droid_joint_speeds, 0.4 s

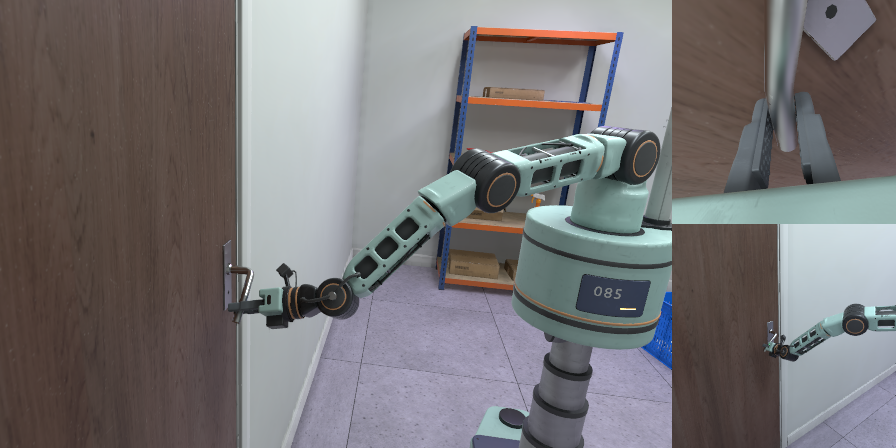R joints 55 91 -11 44 -120 38 6, 387 -823 959, -2 -97 -23, -78 16 -60, 17. Torso joints 323. Camera 1245 -501 1416, -95 -12 -28, -14 99 6

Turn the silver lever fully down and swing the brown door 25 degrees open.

[-0.17, -0.22, 0.04, 0.53, 0.05, 0.31, 0.23, 1.00, 0.002]
